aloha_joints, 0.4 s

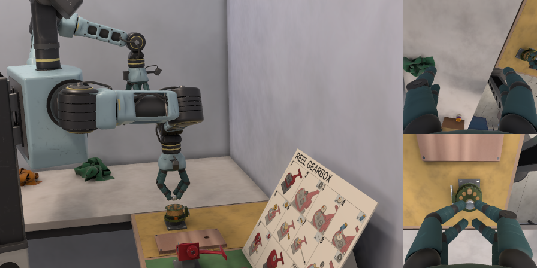R joints 86 -2 -109 79 -90 71 95, 412 82 99, -1 0 -100, -97 23 1, 13, tips 19 -14 130, 19 15 131, -19 11 129, -19 -11 129. L joints -9 132 0 103 -50 72 -80, 426 411 330, 0 0 -100, 0 -100 0, 112, tips 19 66 131, 19 -66 131, -19 -66 131, -19 66 131. Torso joints 764. Base. Camera -215 -1522 679, 40 89 -22, 91 -42 -3
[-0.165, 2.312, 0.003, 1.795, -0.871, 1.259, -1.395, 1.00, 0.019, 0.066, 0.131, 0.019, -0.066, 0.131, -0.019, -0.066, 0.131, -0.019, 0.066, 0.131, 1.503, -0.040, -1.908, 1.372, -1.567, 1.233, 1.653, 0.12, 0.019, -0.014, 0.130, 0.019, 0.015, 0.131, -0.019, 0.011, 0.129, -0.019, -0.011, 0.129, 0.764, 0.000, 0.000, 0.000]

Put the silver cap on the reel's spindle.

[-0.165, 2.312, 0.003, 1.794, -0.871, 1.260, -1.396, 1.00, 0.019, 0.066, 0.131, 0.019, -0.066, 0.131, -0.019, -0.066, 0.131, -0.019, 0.066, 0.131, 1.478, -0.059, -1.921, 1.336, -1.583, 1.210, 1.658, 0.00, 0.019, -0.012, 0.130, 0.019, 0.009, 0.129, -0.019, 0.011, 0.129, -0.019, -0.011, 0.129, 0.764, 0.000, 0.000, 0.000]
